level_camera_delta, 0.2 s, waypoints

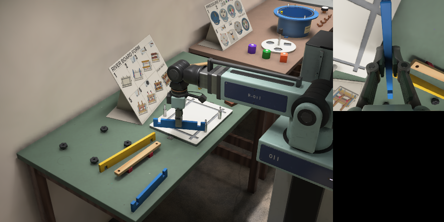R 37 900 1333, 0 100 0, -16 0 -99, 11. Base. Camera 994, -1 54 84, 100 1 0

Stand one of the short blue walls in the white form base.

R496506535500524500490 B500500500
